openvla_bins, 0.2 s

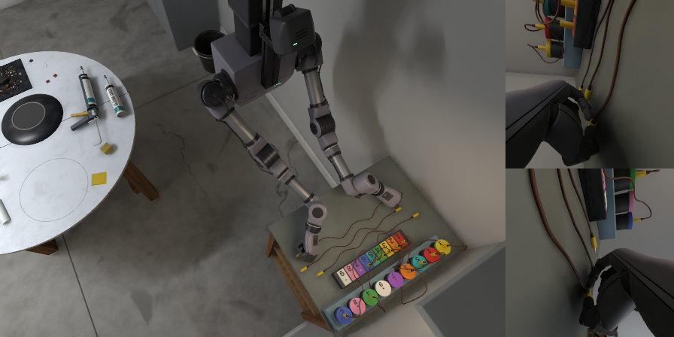R 199 372 1318, -60 59 54, 39 80 -45, 5, tips 16 31 108, 22 59 109, 5 44 74, -11 40 66, -27 38 59. L 644 132 1414, 60 -6 80, -60 -70 40, 1, tips 16 -34 106, 22 -56 107, 5 -43 72, -11 -40 63, -27 -38 58. Base. Camera 1367, -1 -38 -92

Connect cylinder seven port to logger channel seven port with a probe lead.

129 129 129 128 128 128 19 128 128 128 128 132 128 128 128 131 128 127 130 128 127 130 129 130 128 127 130 128 19 128 128 128 128 128 128 128 128 128 128 128 128 128 128 128 128 128 128
